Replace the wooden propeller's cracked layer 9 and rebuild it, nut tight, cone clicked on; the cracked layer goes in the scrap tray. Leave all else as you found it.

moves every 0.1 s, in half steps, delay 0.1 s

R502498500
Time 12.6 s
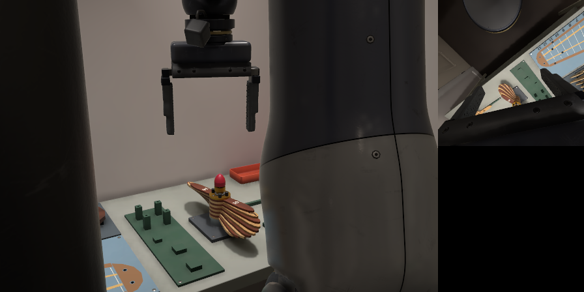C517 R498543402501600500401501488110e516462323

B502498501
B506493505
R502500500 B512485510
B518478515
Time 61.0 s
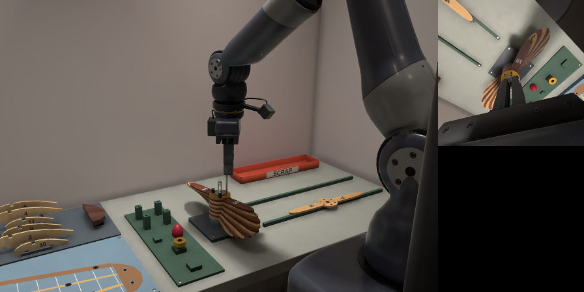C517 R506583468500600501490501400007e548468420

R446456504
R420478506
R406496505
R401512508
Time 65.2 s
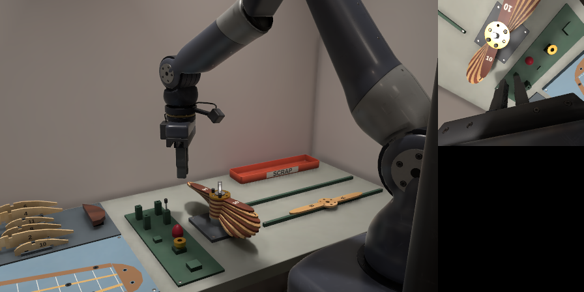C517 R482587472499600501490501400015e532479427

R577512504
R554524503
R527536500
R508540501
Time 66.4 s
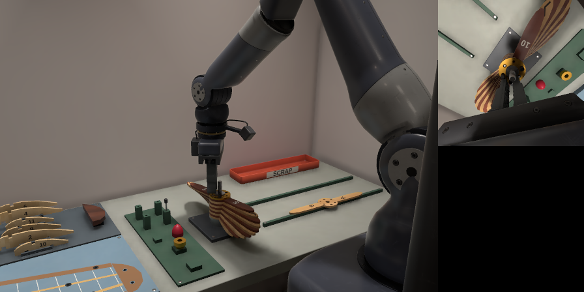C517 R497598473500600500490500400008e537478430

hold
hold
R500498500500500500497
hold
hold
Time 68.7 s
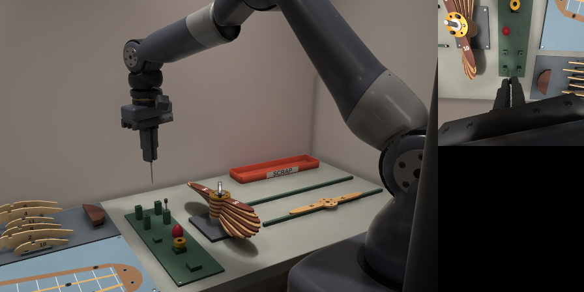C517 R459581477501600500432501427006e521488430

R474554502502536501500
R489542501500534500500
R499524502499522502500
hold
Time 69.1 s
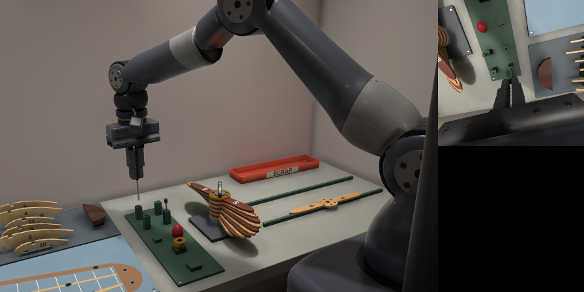C517 R452592478501600500415501448006e514497433

hold
R503496499
hold
R502502501
R502504501
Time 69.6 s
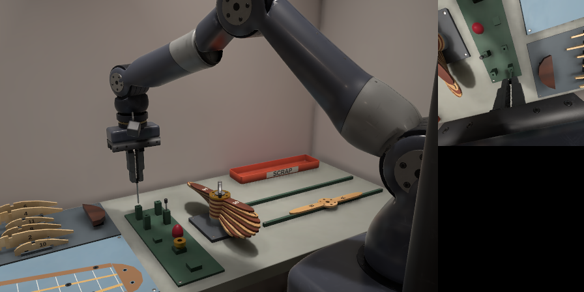C517 R452593478500600500413500451006e514497433

R502506501
R502506501
R502506501
R503506499
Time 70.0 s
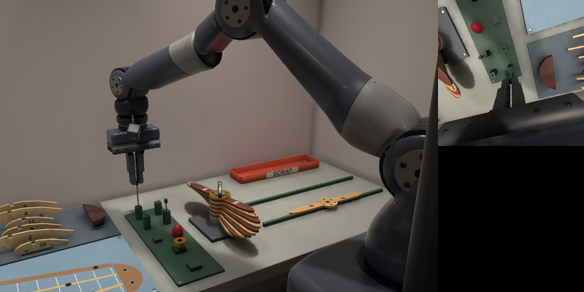C517 R452595478500600500413500451006e514498433

hold
hold
hold
R502516501
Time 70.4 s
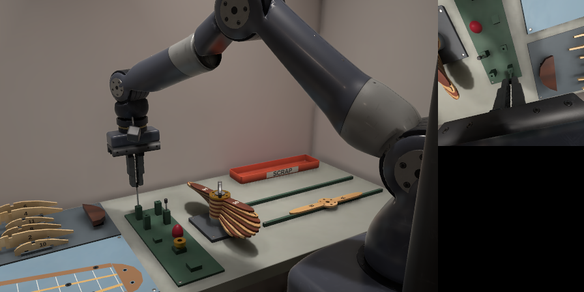C517 R452596478500600500413500451006e513498433

R502532501
R502534501
R502524501502500501509
hold
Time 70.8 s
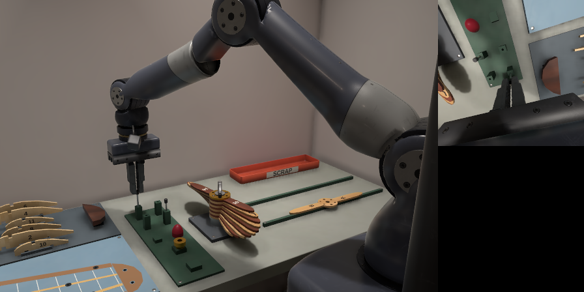C517 R452601478500600500413500451006e512501435

R503504499500500500500
R503498499
hold
hold
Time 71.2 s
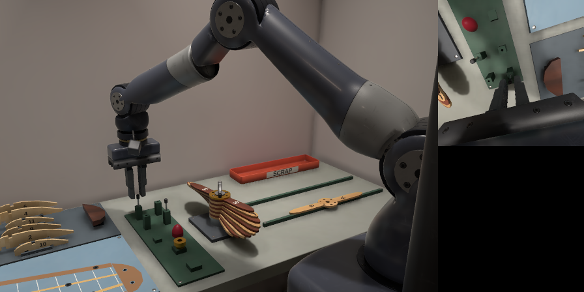C517 R452603478500600501413500451015e511502435

hold
R503484499
R504468499500502500500
R511450497500516500500
R523442495500530500500
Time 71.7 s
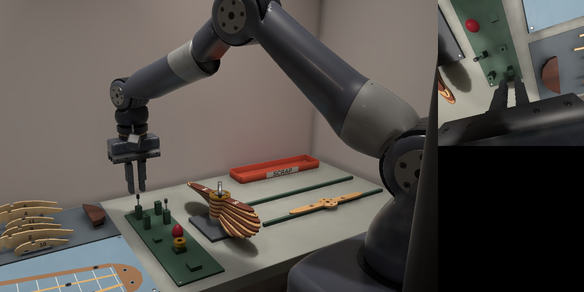C517 R452600478500600501413500451015e512500434

R544442489499536502500
R562452482500536500500
R576466480500536500500
R582482480500536500500
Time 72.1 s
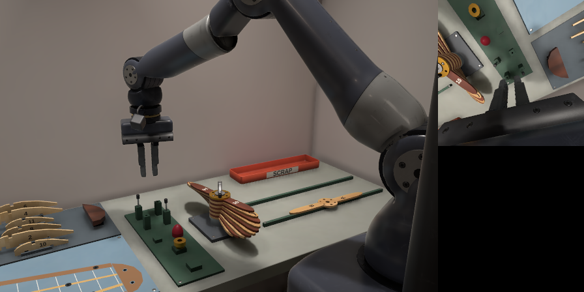C517 R462588475500600501403500477015e520490431

R585492479500536500500
R585496477500536500500
R585498479500536500500
R585500479498538499500
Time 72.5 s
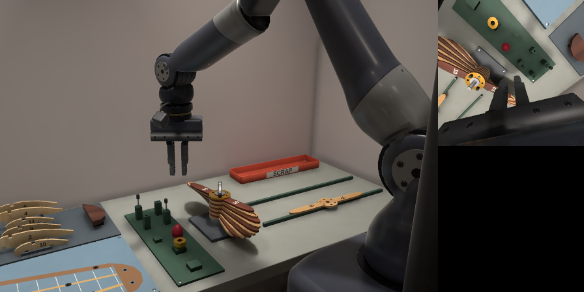C517 R480587471499600501400499504015e531479426

R585500479498536499500
R582502480500536500500
R564512485500536500500
R544524489500534500500
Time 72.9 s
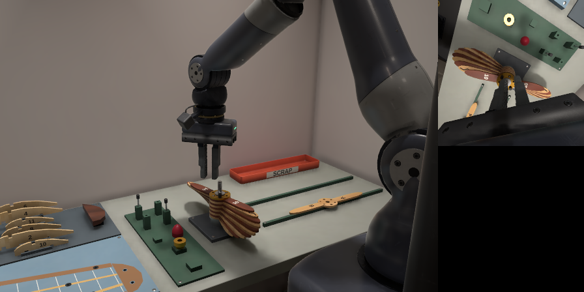C517 R497587466499600501405499531015e541472422

R521534494501520498500
R507538498
R500536500
R500526500500500500500
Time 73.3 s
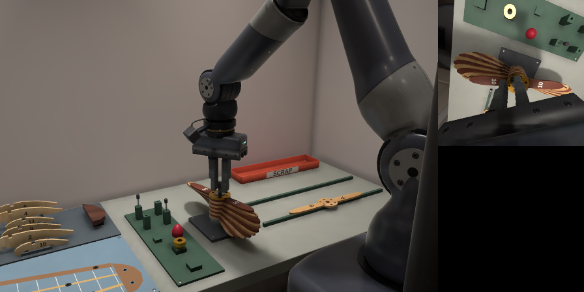C517 R501595465500600501410500543015e541473424

R503514499
hold
hold
R500498500499500502492
hold
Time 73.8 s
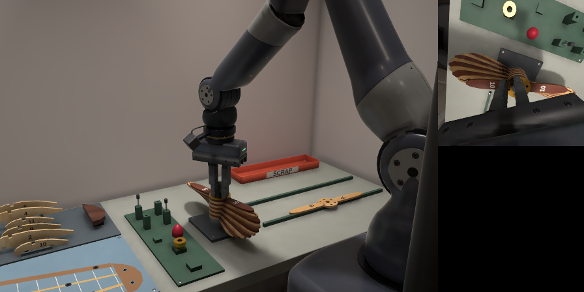C517 R501598465500600501410500543015e539474426

R502498501500500500500
R502498501500500500497
hold
hold
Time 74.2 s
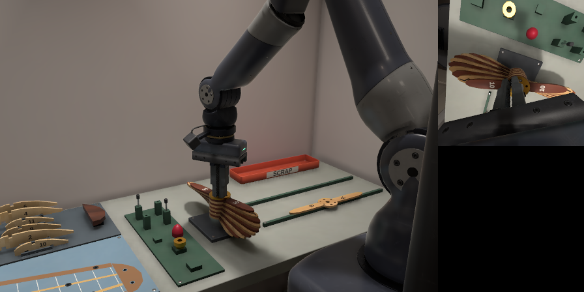C517 R501598465500600500410500543006e539474426

R503500499500500500507
hold
hold
hold
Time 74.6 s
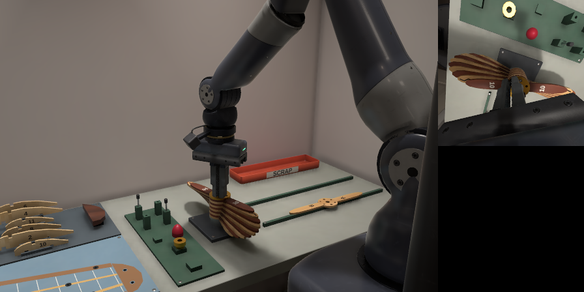C517 R501598465500600500410499543007e539474426

hold
R502472501
R503444499
R503422499
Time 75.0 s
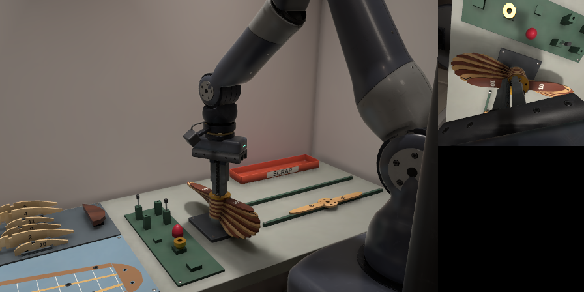C517 R501594465500600500410499543007e540474425

R496416499
R471430499
R440456497
R413480497
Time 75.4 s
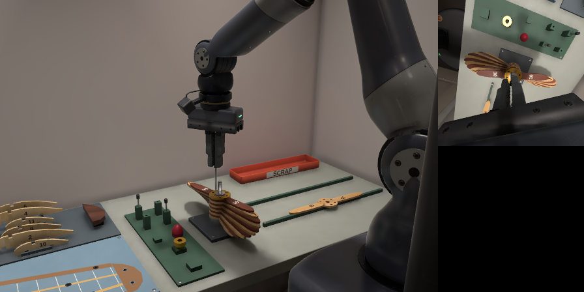C517 R496579465500600501410499543007e546469418

R400496497
R394504497
R394512495
R404534497
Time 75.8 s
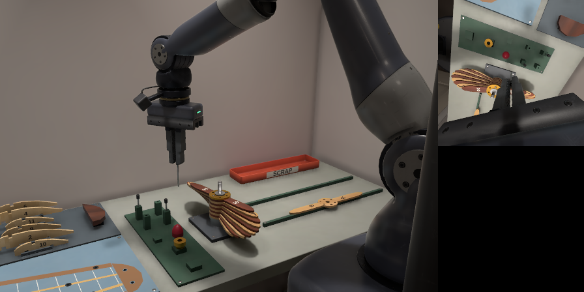C517 R475578465500600500410500543007e534474421

R419554497
R450564499
R475564500
R494538500
